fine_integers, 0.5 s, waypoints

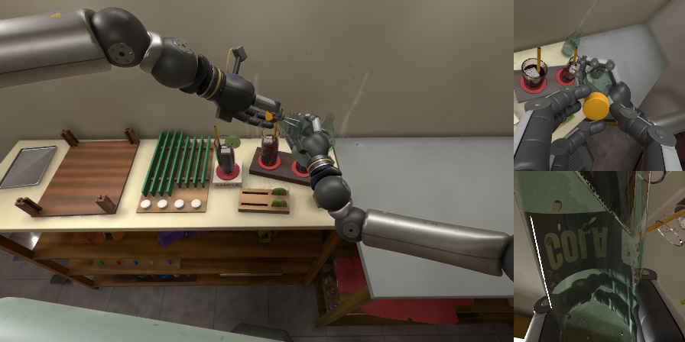R 658 -25 282, 93 37 7, -19 61 -77, 0, tips 0 -7 141, 23 0 142, 0 5 145, -23 -1 141. L 569 40 361, 33 -69 -65, -49 -71 50, 35, tips 0 22 145, 23 -19 146, 0 -31 146, -23 3 140. Base. Head 8 52. Camera 130 11 722, 61 9 -79, 14 -99 0
65803,-2508,28209,-8889,12239,-3980,0,0,-689,14113,2303,-7,14204,0,503,14506,-2303,-144,14134,56943,3994,36051,23225,-4700,6602,3547,0,2216,14454,2303,-1901,14601,0,-3101,14636,-2303,304,14022,0,0,0,1396,9081

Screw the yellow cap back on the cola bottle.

65802,-2508,28258,-8927,12277,-3985,0,0,1530,12888,2303,-642,13971,0,-1090,13709,-2303,-918,13843,56718,4528,36496,23221,-4707,6602,5409,0,3265,14522,2303,-3111,14696,0,-3855,14684,-2303,-3020,14658,3,3,3,1425,9068
